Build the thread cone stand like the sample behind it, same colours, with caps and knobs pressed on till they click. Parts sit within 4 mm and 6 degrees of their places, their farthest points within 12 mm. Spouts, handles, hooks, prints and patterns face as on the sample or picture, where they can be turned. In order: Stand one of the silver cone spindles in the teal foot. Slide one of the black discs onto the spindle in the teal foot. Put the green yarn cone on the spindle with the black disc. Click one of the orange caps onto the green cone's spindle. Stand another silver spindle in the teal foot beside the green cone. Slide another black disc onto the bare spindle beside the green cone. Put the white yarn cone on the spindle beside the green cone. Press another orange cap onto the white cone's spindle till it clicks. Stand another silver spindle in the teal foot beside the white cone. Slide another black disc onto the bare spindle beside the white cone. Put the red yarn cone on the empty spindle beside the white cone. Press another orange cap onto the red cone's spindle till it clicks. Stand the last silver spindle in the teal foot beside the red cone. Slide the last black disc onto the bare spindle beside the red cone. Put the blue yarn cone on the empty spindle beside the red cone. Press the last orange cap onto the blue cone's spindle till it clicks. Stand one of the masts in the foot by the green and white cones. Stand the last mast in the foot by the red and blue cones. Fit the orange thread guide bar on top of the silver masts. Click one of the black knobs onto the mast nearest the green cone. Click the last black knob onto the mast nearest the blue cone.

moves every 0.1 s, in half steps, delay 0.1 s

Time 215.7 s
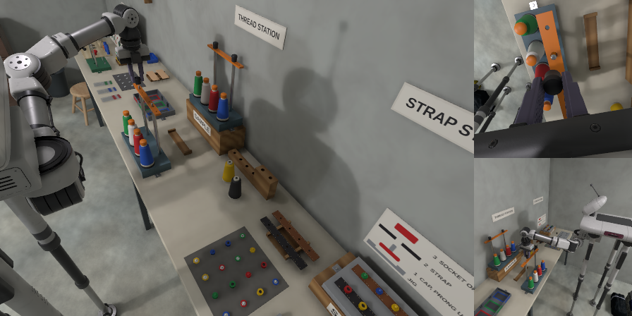C542 R407622503500600500584500554023e357588432

hold
hold
R494510511
R488520522
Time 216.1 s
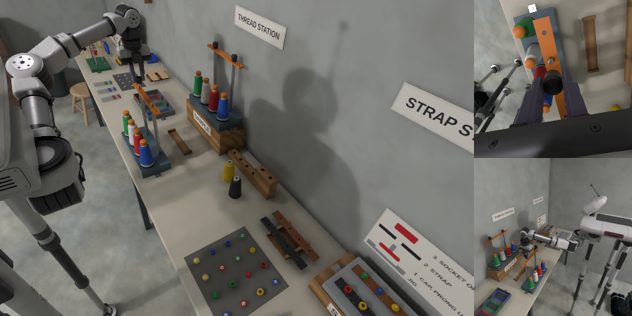C542 R407622504500600500584500554023e358588432

R491526518
R497526507
R500524500
R500524498
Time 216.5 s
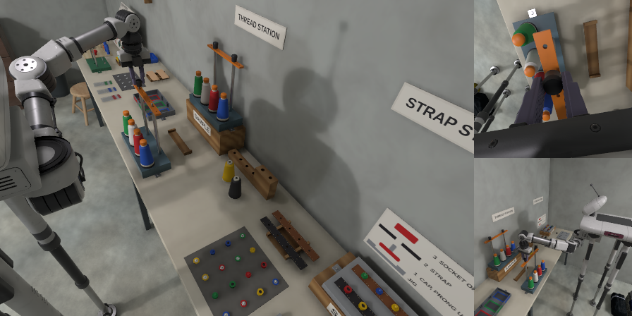C542 R405628507500600500584500554023e358591434

R500532500
R500534500
R500534500
hold
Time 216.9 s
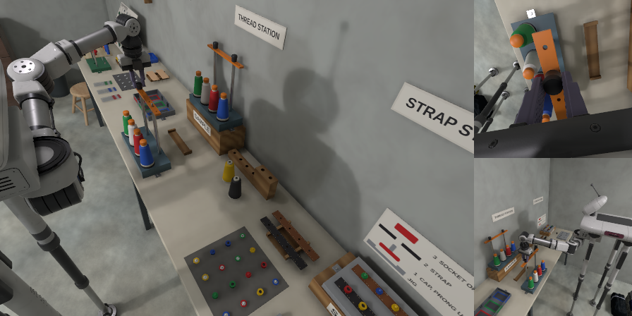C542 R405630506500600501584499554023e356592434

hold
hold
R496512503
R496496503
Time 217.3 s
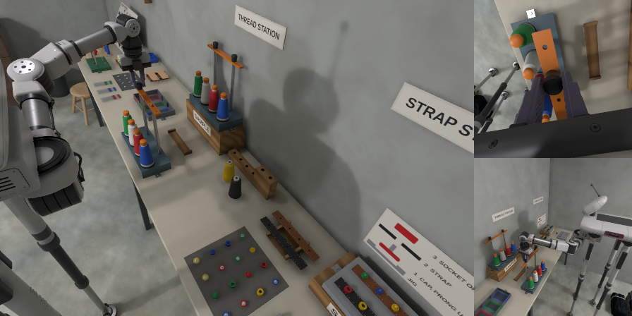C542 R405630506500600501584499554023e356593434

R498492502
hold
hold
hold
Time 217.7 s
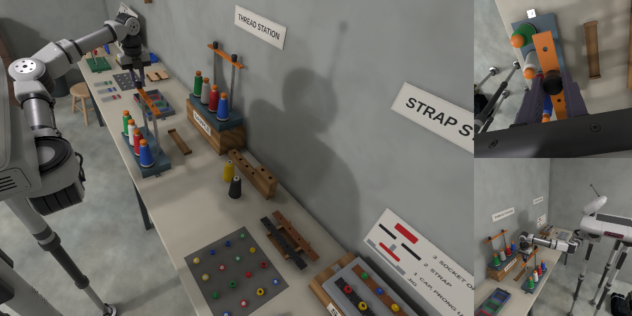C542 R405629507500600501584499554023e357592434

R498504500
R498506500498500500517
R498506498
hold
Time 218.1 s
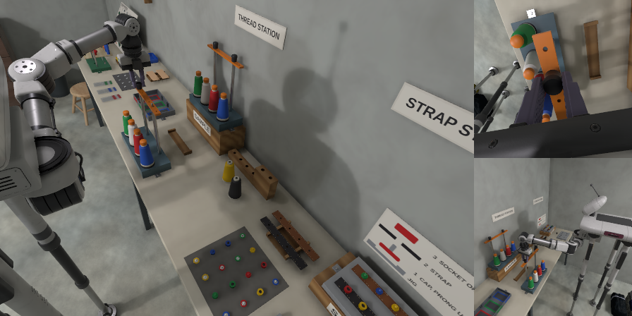C542 R405630507501600500584499554024e356593434

hold
hold
hold
hold
hold
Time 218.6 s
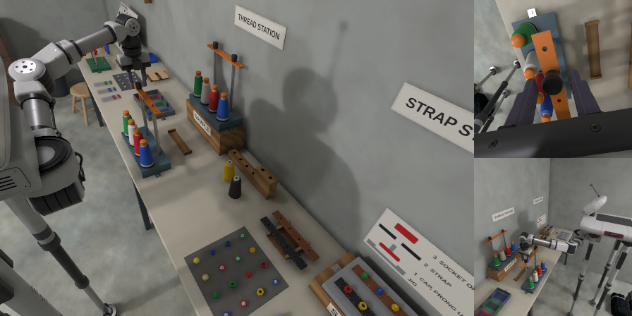C542 R405630507500600500584500554040e356592434

R500476502
R502454500
R511450492
R521464480
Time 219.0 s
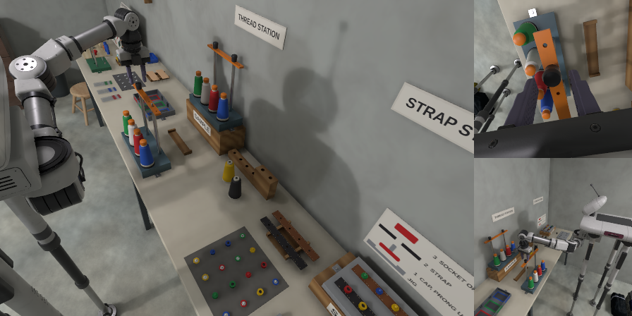C542 R405624507500600500584500554040e358590434

R541478458e497490494
R560488435e491496494
R572496422e491504495
R575504418498500498500
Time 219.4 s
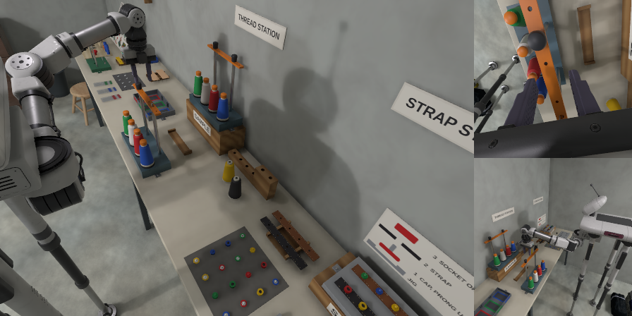C542 R415620496500600500584500554040e358588432

R576508415
R576510415e505502505
R576510415498500498500e510508510
R576512415
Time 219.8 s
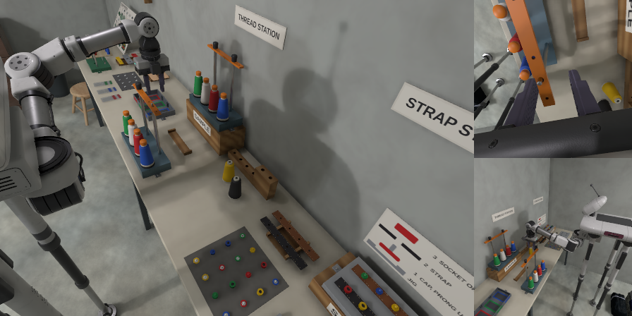C542 R431622479500600499584500554040e358588432

R574514416497500496500
R574516414
R572518414498500498500
R574518414498500498504
